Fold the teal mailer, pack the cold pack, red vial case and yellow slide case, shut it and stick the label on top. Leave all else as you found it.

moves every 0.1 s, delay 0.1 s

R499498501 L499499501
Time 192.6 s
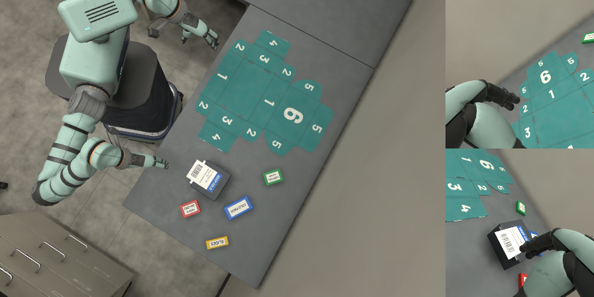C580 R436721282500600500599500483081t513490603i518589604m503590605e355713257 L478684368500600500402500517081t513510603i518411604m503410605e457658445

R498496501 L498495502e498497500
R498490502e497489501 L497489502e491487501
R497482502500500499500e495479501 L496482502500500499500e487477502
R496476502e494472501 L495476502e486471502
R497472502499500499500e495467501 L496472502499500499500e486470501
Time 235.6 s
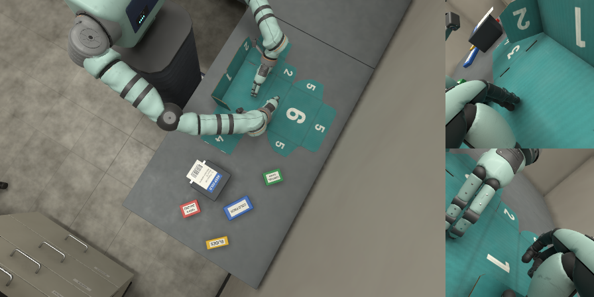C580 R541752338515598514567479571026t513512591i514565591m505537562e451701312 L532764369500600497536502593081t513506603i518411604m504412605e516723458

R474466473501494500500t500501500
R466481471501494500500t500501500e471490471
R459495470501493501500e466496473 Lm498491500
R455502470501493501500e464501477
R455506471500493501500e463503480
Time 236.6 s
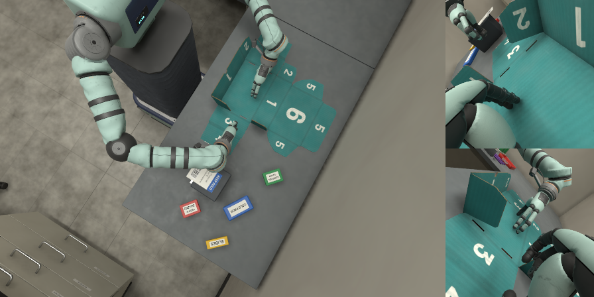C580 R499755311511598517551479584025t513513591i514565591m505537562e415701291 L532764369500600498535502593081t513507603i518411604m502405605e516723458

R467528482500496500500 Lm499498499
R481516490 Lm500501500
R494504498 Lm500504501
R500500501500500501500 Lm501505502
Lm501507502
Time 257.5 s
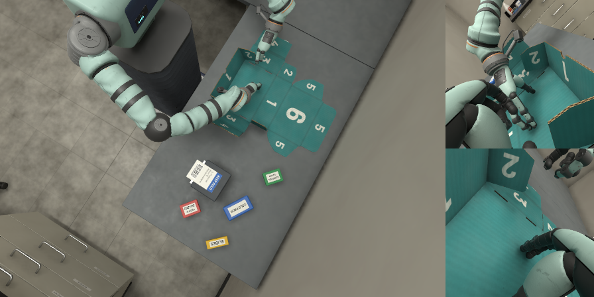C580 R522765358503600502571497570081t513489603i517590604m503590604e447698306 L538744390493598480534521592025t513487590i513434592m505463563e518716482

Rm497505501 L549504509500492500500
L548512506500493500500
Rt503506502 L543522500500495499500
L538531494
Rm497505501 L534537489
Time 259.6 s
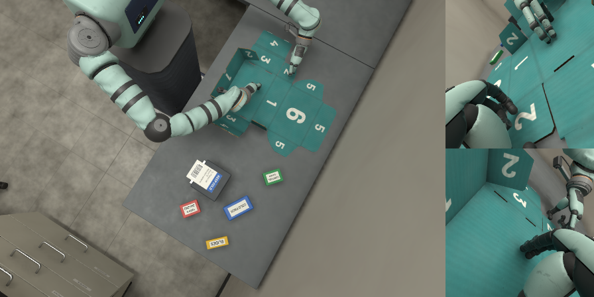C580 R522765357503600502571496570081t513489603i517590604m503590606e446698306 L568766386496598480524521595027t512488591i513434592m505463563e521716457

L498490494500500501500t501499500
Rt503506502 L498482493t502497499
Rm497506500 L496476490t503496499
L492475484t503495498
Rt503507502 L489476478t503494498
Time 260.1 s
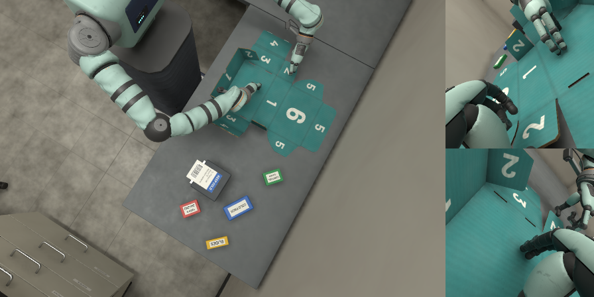C580 R523765358504600502571496570081t513488603i517590604m503589606e446698306 L566756383496598480524520595029t512491591i513434592m505463563e522714459

Rt503508503 L486482472t503493498
L484490469t504494498
L485504467
Rm498507499 L487516468
L488519470
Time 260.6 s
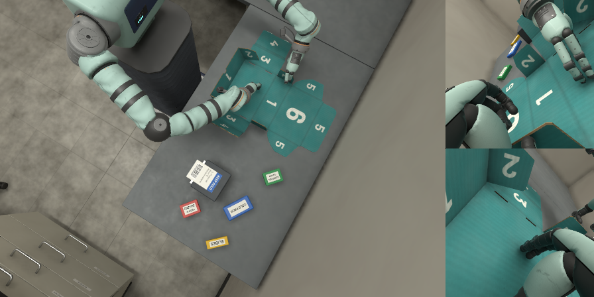C580 R522765357503600502571497570081t513490603i517590604m503590605e447698306 L558753367495598480524520595022t516483589i513434592m505463563e522713452

L488518473t500501501
L488522478t500502501
Rm498501501 L490524483t499502502
Rm499499502 L495516490t498502501
Rm499498502 L500502498
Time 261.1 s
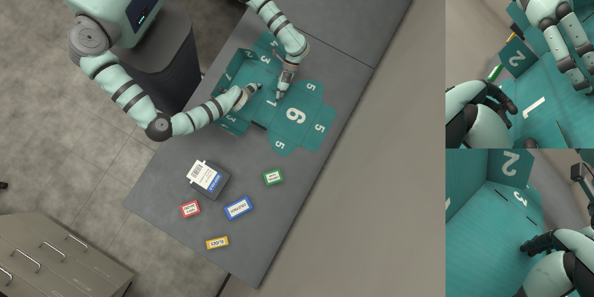C580 R523765357502600501571498570081t513489603i517590604m502595604e447697306 L553764357495598480524521595024t515485590i513434592m505463563e517716442

Rm500497502 L505480509t498501501
Rt502508502m500496502 L509462518500501500500
Rm500495502 L510458527500503500500t498501500
Rm500494503 L509464536500505501500t499501500e514487532
Rm500493503 L506479544500507501500
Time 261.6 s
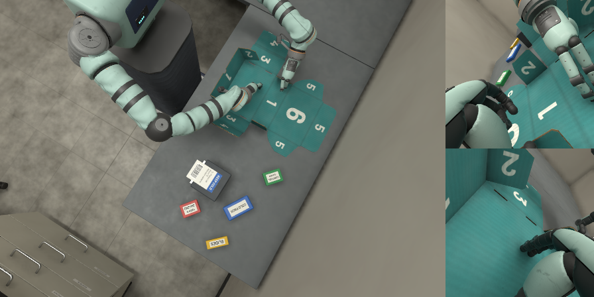C580 R523765358502600501571498570081t513488603i517590604m502595604e447697306 L556747368495598480528521594025t513487591i513434592m505463563e523712454

Rt500507502i500498500m501494501 L503494550500507501500t501500500
Rt500511503i500495502m501493501 L501502553500507501500
Rt500516503i500492502m501491501 L500505553500507501500
Rt500521504i500490503m501490502 L500509552500507500500
Rt500518504i500492502 L499515550500506500500
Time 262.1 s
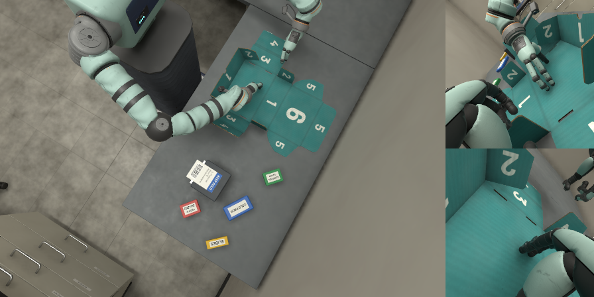C580 R523765358502600501572498570081t513487602i517587605m503594603e447697306 L557748396493598480539521590026t513487591i513434592m505463563e521713476

Rt500515504i500495502m501492503 L497522547501505501500
Rt500513503i500496501 L497526545501505501500
Rt500512503i500497501m501493502 L497529543501505501500
Rt500510503i500498501 L497528539500504500500
Rt500509503i500499501m501494502 L498518524
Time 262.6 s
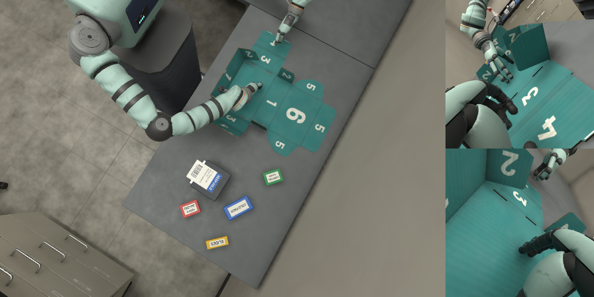C580 R523765358502600501572498570081t513488603i517587605m503594603e447697306 L555762421490598481547521586026t513487591i513434592m505463563e515717489

Ri500498501 L499506507501501500500
hold
hold
Rt500508502i500499500
hold
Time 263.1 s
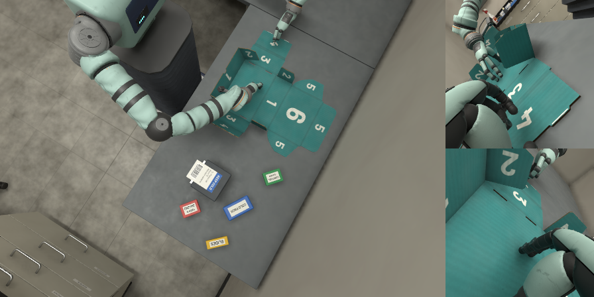C580 R523765358502600501572498570081t513488603i517586605m503594603e447698306 L555764423490598482548521585026t513487591i513434592m505463563e514718490

L500499499
Rt500510503i500499500 L500498499
Rt500513504i500497501m501493502
Rt500514504
hold
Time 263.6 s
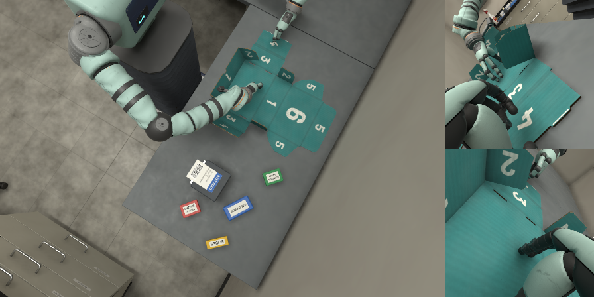C580 R523765358502600501572497570081t513488603i517586605m502593603e447698306 L555763423490598482548521585026t513487591i513434592m505463563e514717490

Rt500511503
Rt500508502i500499500m501494502 L499503498
Rt500506502i501500500 L498510496
L497511494
Rt500510503i500498501 L497505492
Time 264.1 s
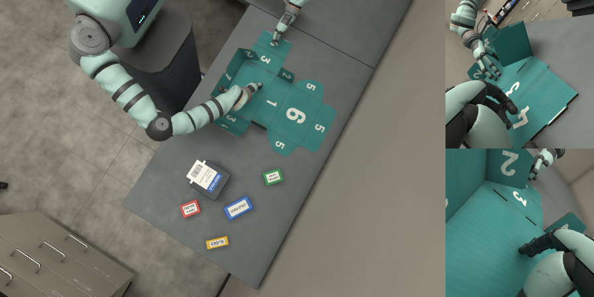C580 R523765358502600501572497570081t513487602i517586605m503593603e447698306 L554767422490598482548521585026t513487591i513434592m505463563e514719489

Rm501494503 L496501492
L496501492
Rt500509503i500498501 L497498494
Rt500508502i500499500m501494502 L497494495
Rt500507502 L497487494
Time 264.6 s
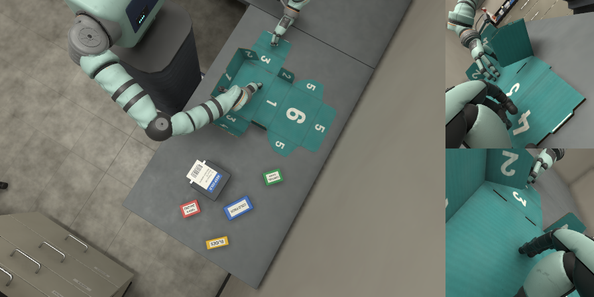C580 R523765358503600502572497570081t512487602i517586605m503593604e447698306 L553766419491598482548520586028t513489592i513434592m505463563e514719489

Rt500506502i501501500m501495502 L496480492t500496499
Rt500505502i501502499m501496502 L495477490t499495498
L493477487t499494497
Rt500505502i500502499 L491479483t499493497
Rt500504502 L490482480t500493497
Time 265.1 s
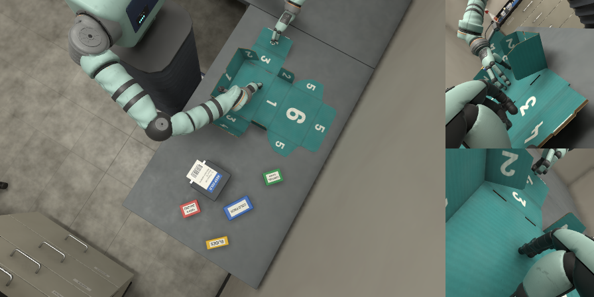C580 R523765358503600502572497570081t513487602i517585605m502593604e447698306 L551754416491598482547520586028t513490591i513434592m505463563e516715490

Rm501497502 L496491492497500503500t500493498
Ri501503499 L508505515492500505500t500495498
L515521525489500506500t501497499
Rt500505502m501495502 L514535521490500506500t500502501
Ri500501500 L505534506493500504500t500504502
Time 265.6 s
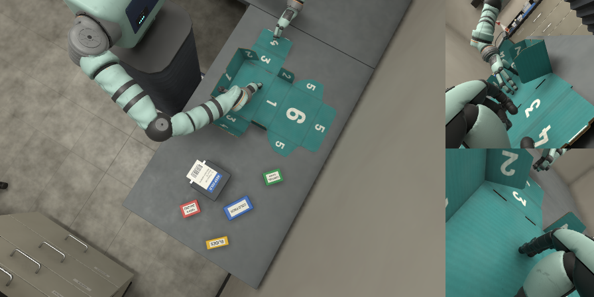C580 R523765358503600501572497570081t513487602i518587605m503594604e447698306 L554760421483594469545535582022t514483589i513434592m505463563e514719489

L494516488496500502500
L489494479
L490475480500500500500
L491464482
Rt500506502 L491461482502500499500
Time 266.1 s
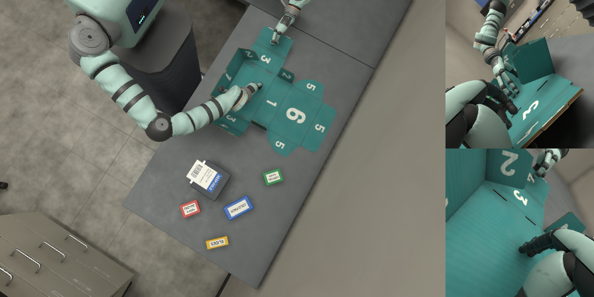C580 R523765358503600501572497570081t513487602i518587605m503593604e447698306 L550755413482592466545539581026t514487591i513434592m505463563e513720488

L489463480503500498500t499500500
L487466477504500498500
L486469473504500499500
Rt500505502 L484474469503500499500
L482479466503500498500
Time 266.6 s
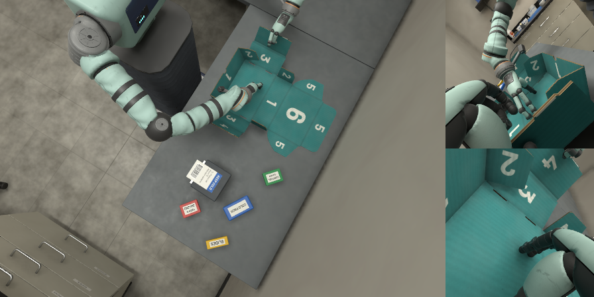C580 R523765358503600501572497570081t513487602i518587605m503593604e447698306 L542738400485595473546531583026t513487591i513434592m505463563e518713486

L481484465504500498500t500499500
L481490463504500499500
Rt500504502i500501500 L480495462503500499500
L480501462503500498500t500499499
Rm501496502 L480506462503500498500
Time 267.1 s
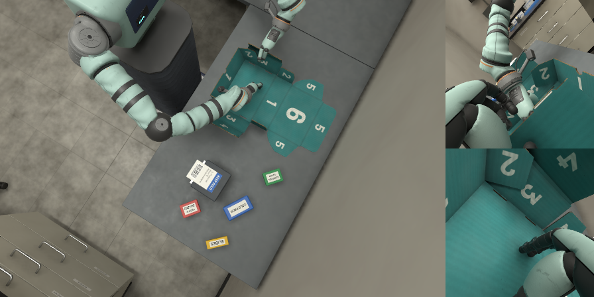C580 R523765358503600501572497570081t513487602i517587605m503593604e447698306 L531734380489597480547523585026t513487591i513434592m505463563e523712472

Rt500505502m501495502 L487498475506500496500
Rt500508503i500498501m501494502 L500479495510498494500t501499500
Rt500510503i500497501 L512477506510497493500
Ri500498501 L522493506506498493500
Rt500508502 L527506502503500493500
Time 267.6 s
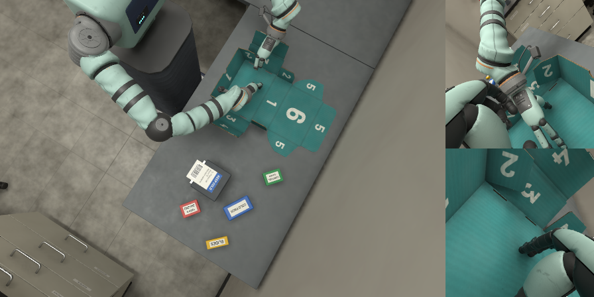C580 R523765358502600501572497570081t513488603i517587605m503594603e447698306 L533729376500600493546506589025t514486590i513434592m505463563e528703466

Ri500499500 L528512499501501493500t499500500
L527514498500501493500
Rt500510503i500498500 L526514498500501493500
Rt500513504i500497501m501492503 L526513498501500493500
Rt500514504i500496501 L526514498501500493500
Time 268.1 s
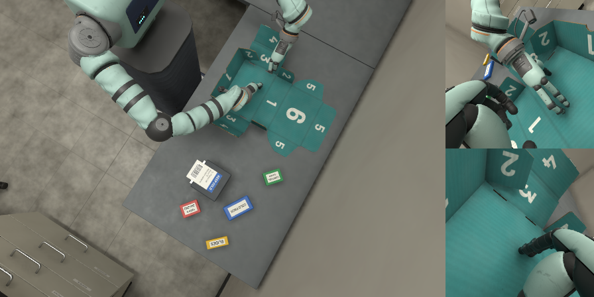C580 R523765358502600501572497570081t513487603i517585605m503593604e447698306 L550737375513599495548498588025t513486590i513434592m505463563e527704462

Ri500497501 L526514498500501493500
Rt500511503i500498501m501493502 L526513497500501493500
Rt500508502i500499500m501493502 L526513498500500493500
Rt500506502m501494502 L526514498500500493500
Rt500506502i500501500 L520511498501501494500
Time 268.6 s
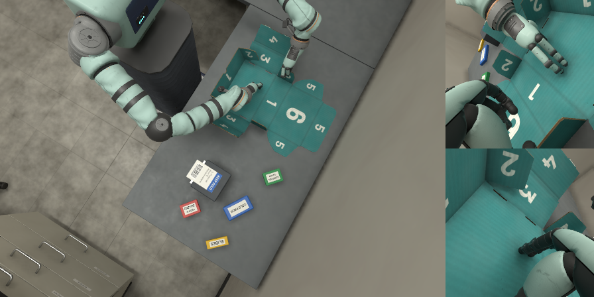C580 R523765358502600501572497570081t513487603i517585605m503593604e447697306 L563744374524597494548493587025t513486590i513434592m505463563e526705456

Rt500507502i500501500 L509505499
L502500500500500499500
L500499500
Rt500506502
Rt500508502i500499500 L500503499t501496500i501505500
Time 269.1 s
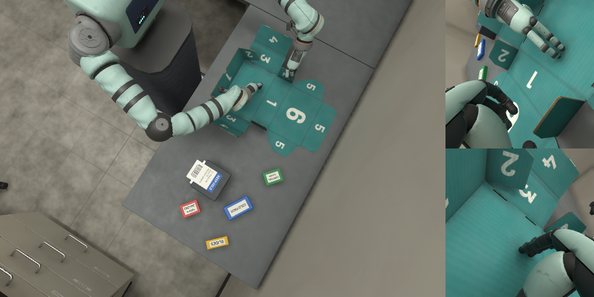C580 R523765358502600501572497570081t513487603i517587605m503594604e447697306 L566745374527596495549491587025t513486590i513435592m505463563e526705454

Rt500509503i500498501 L500509499
L500513499i501505500
Rt500507502i500499500 L500515499t500498500i500505500
Rt500506502 L500515499i500505500
Rt500505502i500501500m501495502 L501514500t500498500i500505500
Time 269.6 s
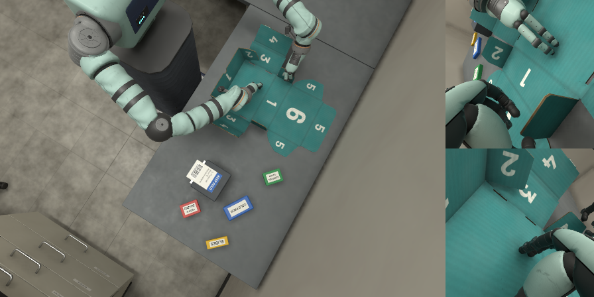C580 R523765358502600501572497570081t513487603i517587605m503594603e447697306 L566753374527596495549491587016t514482590i514443592m505463563e525708453

Rt500505502 L500510500t501497500i501505500
Rt500504501 L500505500t501496500i501505500
Lt501496500i501505500
Ri500501500 L500500499t500496500i500505500
Lt500497500i500505500
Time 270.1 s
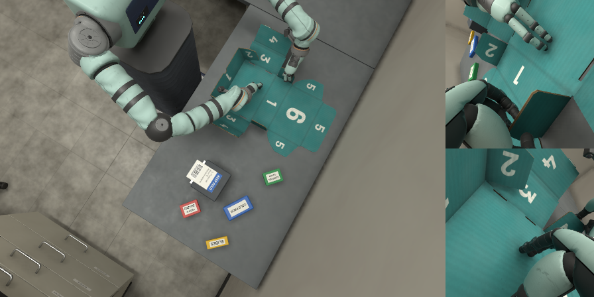C580 R523765358503600502572497570081t513488602i517587605m503594603e447698306 L566755374527596495549491587008t515477590i515450592m505463562e524709453

Rt500503502 Lt500497500i500505500
Lt500497500i501506500
Lt500496500i501506499
Lt500496500
Rt500508502i500499500m501494502 Lt500496500
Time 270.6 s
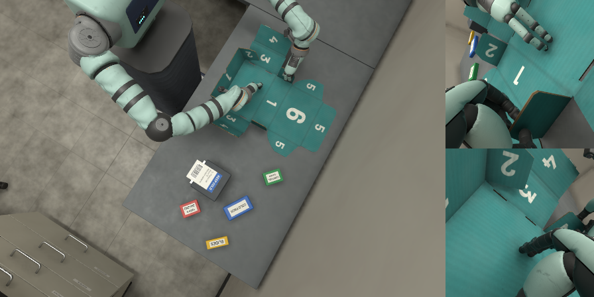C580 R523765358502600501572497570081t513487602i517587605m503594603e447698306 L566755374527596495549491587000t515472591i516456592m505464562e524709453

Rt500510503i500497501m501493502 Lt500496500
Rt500512503i500497501 Lt500499499i500502499
Rt500513504i500496501m501492502 Lt501495496i501506496m500500498
Rt500514504 Lt501490494i502510493m500500497
Lt501489494i502511493
Rt500511503i500497501 Lt501488494i502512492m500500497
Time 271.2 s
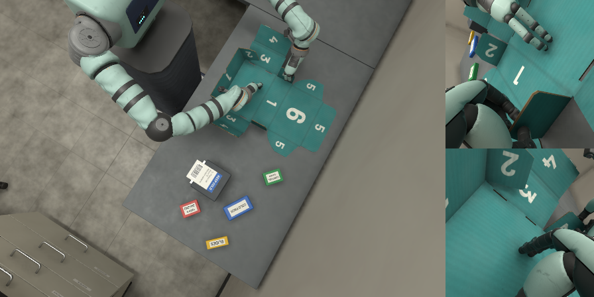C580 R523765358502600501572497570081t513488603i517586605m503594603e447697306 L566755374527596495549491587000t515470590i516457591m505463560e524709453

Rt500508503i500498501m501494503 L496496501
Rt500507502i500499500m501494502 L489491504i502512492m500500497
Rt500506502 L482489508
Rt500505502i500501500 L477489512
Rt500504502m500495502 L474493515m500500498
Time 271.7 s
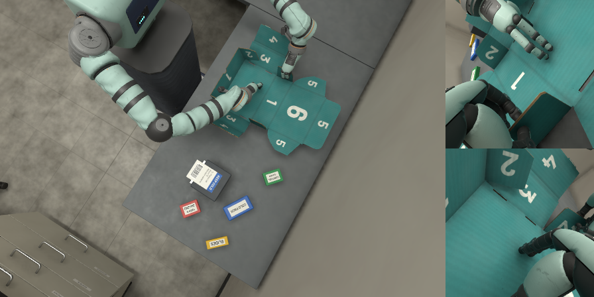C580 R523765358502600502572497570081t513487602i517586605m503593603e447697306 L560751376527596495548491587000t514470591i516458592m505463557e524710461

L472498516
Rt500505502 L472504516
L474509515t503488493m500500498
Rt500507502i500499500m501494502 L478512512
L483513510
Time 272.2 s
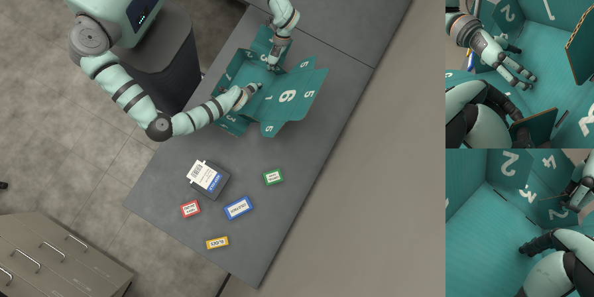C580 R523765358502600501572497570081t512487602i517587605m503594603e447698306 L546752384527596494548491587000t514470590i516458591m505463554e521714473

L489511506m500499499
Rt500506502i500501500m501495502 L495506503
Rt500505502
Rt500504502i500502499
hold
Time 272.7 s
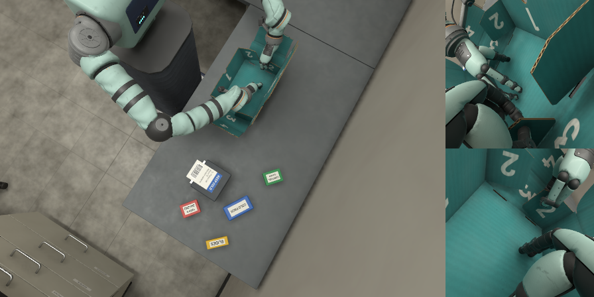C580 R523765358503600502572497570081t512487602i517587605m503594603e447698306 L542756386527596494549491587000t515470590i516458591m505462553e520716475

R497501499t499502501i500503499m501498501
R496479499t500494497i501513494m501506496
R495465498500504500500t500484490i501520488m500514490
R490466497500512498500t499481487i500519488m500513490 L499500501
R486477497500516497500t500487490i500515489m500512491
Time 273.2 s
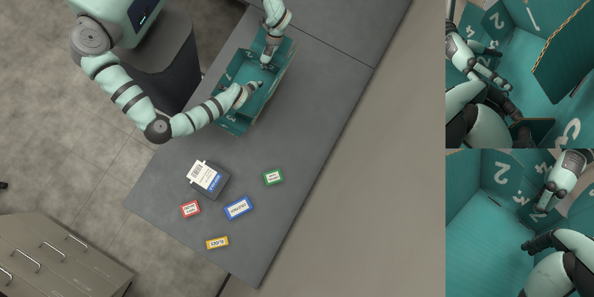C580 R522756357502600501575498566081t512479598i518599600m503602598e445689301 L542756386527596494549492587000t515470590i516458591m505462553e520715476

R485486497501517497500t501494494i500509492
R485492497501518498500t501497497i500506494
R486493497501518497500i500504495
R486494497501517497500i500503495
R486495496500517497500t500500499e488509496
